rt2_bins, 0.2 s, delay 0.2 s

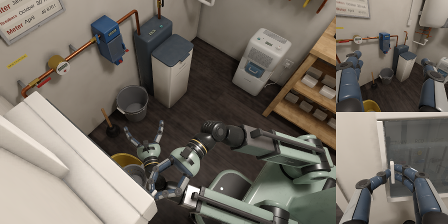R 412 374 1322, 6 100 0, 100 -6 0, 2, tips 0 -9 145, 12 11 146, -12 11 146. L 651 194 1094, 80 -59 -14, -59 -80 3, 126, tips 0 75 145, 12 -74 147, -12 -74 147. Camera 333 435 1951, 30 -37 -88, -77 -64 1

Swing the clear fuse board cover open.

0 130 112 128 128 128 134 255 128 128 128 128 128 128 128 128 128 129 130 127 128 128 130 37 128 123 128 128 133 128 128 133 128
